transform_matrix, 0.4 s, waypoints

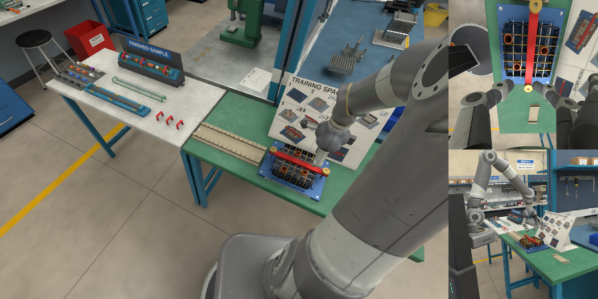R 473 -142 175, 4 -2 -100, 92 -39 5, 36, tips 0 -31 176, 30 123 158, 0 29 178, -30 123 158. Base. Camera 13 163 816, 58 5 -81, 9 -100 0
matrix: 0.395 0.918 0.040 0.473 0.919 -0.394 -0.022 -0.142 -0.004 0.046 -0.999 0.175; gripper: 0.036; thumb: 0.000 -0.031 0.176; index: 0.030 0.123 0.158; middle: 0.000 0.029 0.178; ring: -0.030 0.123 0.158
base: 0.000 0.000 0.000

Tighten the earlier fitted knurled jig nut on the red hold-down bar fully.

matrix: 0.395 0.919 0.007 0.475 0.919 -0.395 -0.002 -0.090 0.001 0.007 -1.000 0.198; gripper: 0.037; thumb: 0.000 -0.031 0.175; index: 0.030 0.125 0.157; ring: -0.030 0.125 0.157
